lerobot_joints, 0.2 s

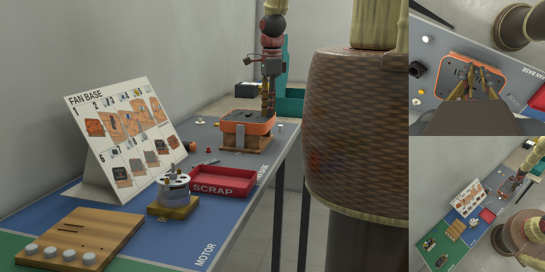R joints 37 25 43 95 0 16 109, 411 -284 123, 0 0 -100, -57 82 0, 16. Torso joints 413. Base. Camera -88 995 414, 49 -83 -27, -86 -51 0
{"j1.pos": 36.8, "j2.pos": 25.3, "j3.pos": 43.4, "j4.pos": 95.5, "j5.pos": 0.1, "j6.pos": 15.7, "j7.pos": 108.5, "grip.pos": 12, "t1.pos": 413.1, "forward.pos": 0.0, "left.pos": 0.0, "turn_left.pos": 0.0}

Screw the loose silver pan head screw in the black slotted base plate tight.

{"j1.pos": 36.8, "j2.pos": 25.4, "j3.pos": 43.3, "j4.pos": 95.3, "j5.pos": -0.1, "j6.pos": 15.9, "j7.pos": 81.3, "grip.pos": 12, "t1.pos": 413.1, "forward.pos": 0.0, "left.pos": 0.0, "turn_left.pos": 0.0}
